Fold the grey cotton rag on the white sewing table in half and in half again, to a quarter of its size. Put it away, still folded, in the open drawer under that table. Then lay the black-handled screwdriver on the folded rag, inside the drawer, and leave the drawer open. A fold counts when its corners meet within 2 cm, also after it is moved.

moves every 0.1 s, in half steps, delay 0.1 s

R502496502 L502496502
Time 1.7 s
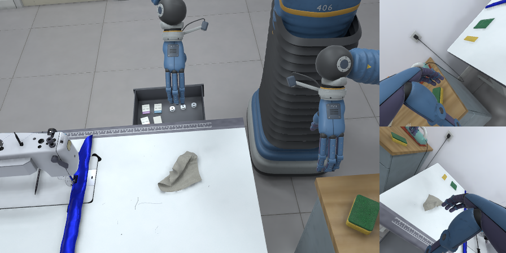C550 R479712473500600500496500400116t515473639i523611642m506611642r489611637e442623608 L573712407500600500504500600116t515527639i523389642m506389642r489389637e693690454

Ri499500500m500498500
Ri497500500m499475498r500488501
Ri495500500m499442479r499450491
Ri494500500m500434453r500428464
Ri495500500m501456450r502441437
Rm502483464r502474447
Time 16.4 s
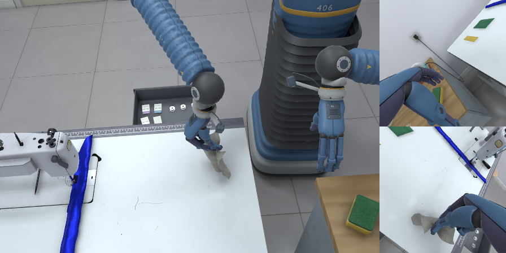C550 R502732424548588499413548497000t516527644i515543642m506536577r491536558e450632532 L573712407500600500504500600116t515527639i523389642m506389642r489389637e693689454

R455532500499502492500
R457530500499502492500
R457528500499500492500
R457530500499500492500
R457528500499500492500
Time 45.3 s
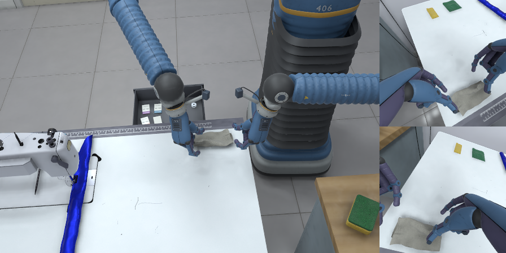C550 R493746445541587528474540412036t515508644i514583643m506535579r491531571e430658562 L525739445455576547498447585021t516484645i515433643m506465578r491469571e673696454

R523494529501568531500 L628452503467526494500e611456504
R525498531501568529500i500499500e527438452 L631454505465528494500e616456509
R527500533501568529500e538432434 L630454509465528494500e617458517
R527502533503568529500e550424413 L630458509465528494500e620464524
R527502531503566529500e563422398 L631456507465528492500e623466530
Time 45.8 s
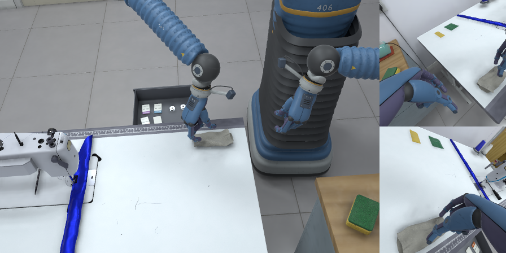C550 R499745451526596504420524445031t515508644i515574643m506535579r491531571e435645557 L558726446468590531517473595020t516484645i515433643m506465578r491469571e704683455

R529502530503564527500e570430395 L633458508465528492500e624470543
R524502525504554523500e564450404 L626460509467528494500e621478548
R519500518505538517500e550470426 L612464508470524495500e611484550
R510500512504522511500 L588470508478518496500e588492544
L562480507485514495500e561496533
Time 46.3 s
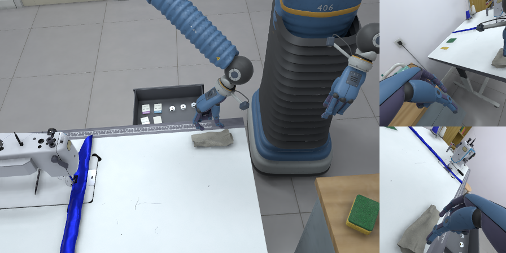C550 R504746457505600497400504492031t515508644i515574643m506535579r491531571e449630536 L592716446478597507540502592020t516484645i515433643m506465578r491469571e737675467

L536486504491508496500
R502496502500500500500
hold
hold
R502496500 L504496503
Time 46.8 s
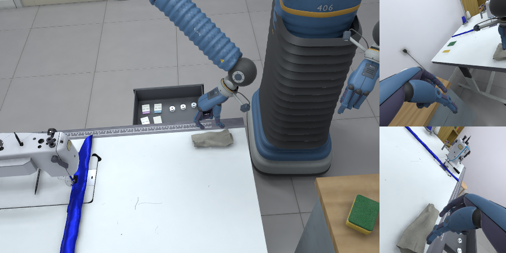C550 R504746458503600498400503496031t515508644i515574643m506535579r491531571e450629534 L601714446481598500546508589020t516484645i515433643m506465578r491469571e746674472

L504496503
R502496502
hold
hold
R500496502
hold
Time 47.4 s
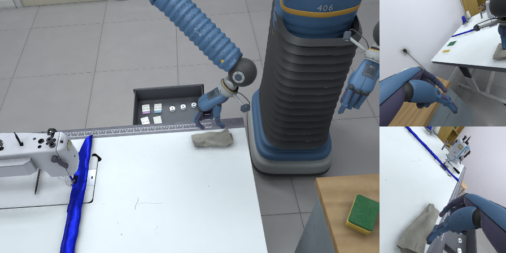C550 R504746458503600498400503496031t515508644i515574643m506535579r491531571e451629534 L601714446481598501546508589020t516484645i515433643m506465578r491469571e746674472

R502496502
R502498500
R501510492
R499524486
R497532483500498500500
R496534487
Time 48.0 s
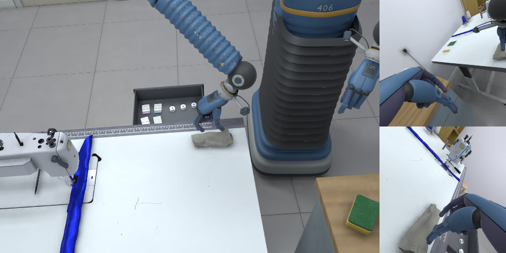C550 R503749456503600498400503496031t515508644i515574643m506535579r491531571e451630531 L602714446481598501545508589020t516484645i515433643m506465578r491469571e746674472

R499530494
R500524498
R502512500 L502496502
hold
hold
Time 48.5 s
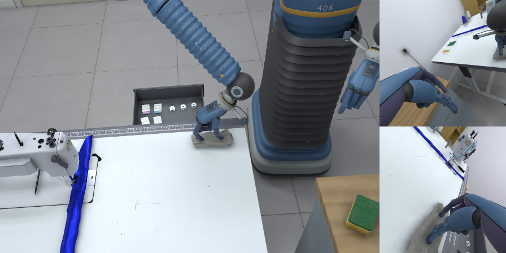C550 R503757454503600498400503495031t515508644i515574643m506535579r491531571e453633527 L601714446481598501546508589020t516484645i515433643m506465578r491469571e746674472

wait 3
R502500502
R502502502
R502504502
R502504502
hold
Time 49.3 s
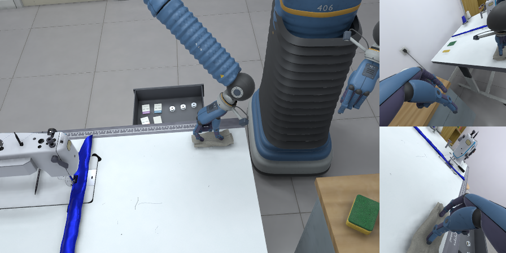C550 R503757454503600498400502495032t515508644i515574642m506535579r491531571e453633526 L601714446481598501546508589020t516484645i515433643m506465578r491469571e746674472

Ri501499500
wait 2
Rt499503500i500497500
Rt499505500i499496500
Ri500496500
Rt500505500i500496500
Rt499505500i500496500
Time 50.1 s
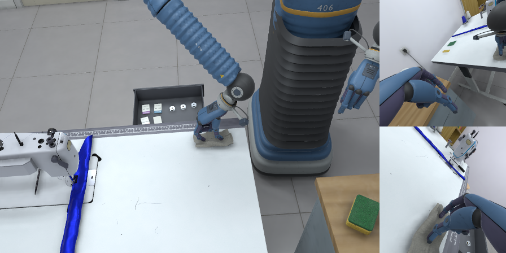C550 R503758454503600498400503495027t515510644i515569642m506535579r491531571e453633526 L601714446481598501546508589020t516484645i515433643m506465578r491469571e746674472

R500502502t499505500i500496500
Rt499505500i500496500
Rt499505500i500496500
Rt499505500i500496500
Rt499505500i500496500
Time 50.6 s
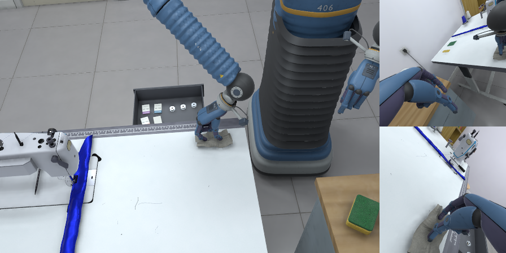C550 R503757454503600498400503495022t515513644i515563642m506536579r491531571e452633527 L601714446481598501546508589020t516484645i515433643m506465578r491469571e746674472

Rt499505500i500496500
Rt499505500i500496500
Rt499505500i500496500
Rt499505500i500496500
Rt499505500i500496500
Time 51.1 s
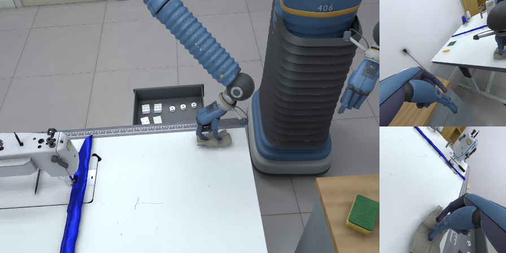C550 R503757454503600498400503495017t516515644i515558642m506536579r491531571e452633527 L601714446481598501546508589020t516484645i515433643m506465578r491469571e746674472

Rt499505500i500496500
Rt499505500i499495500
Rt499505500i499495500
Rt499505500i500495500
Rt499505500i500494500
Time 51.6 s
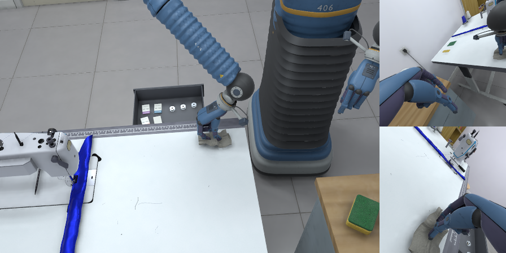C550 R503757454503600498400503495013t516516644i515552642m506536579r491531571e452633527 L601714446481598501546508589020t516484645i515433643m506465578r491469571e746674472

Rt499500500i500494500
Ri500494500
Ri501494500
R502502502t499504500i500497498
Rt499510501i501493496m501499498r500500497
